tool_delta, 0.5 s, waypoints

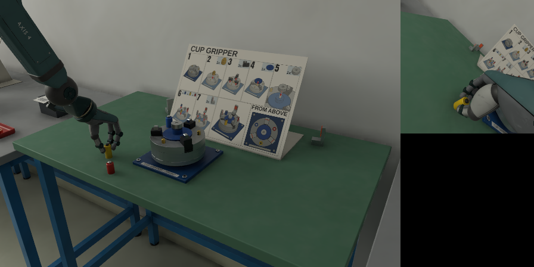R -286 469 901, 0 100 0, 63 0 78, 14, tips 16 30 124, 24 58 125, 6 59 125. Base. Camera 505, -1 43 90, 100 3 0

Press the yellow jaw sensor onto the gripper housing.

R498501484500500500486t500508498i499497499m500498499 B500500500
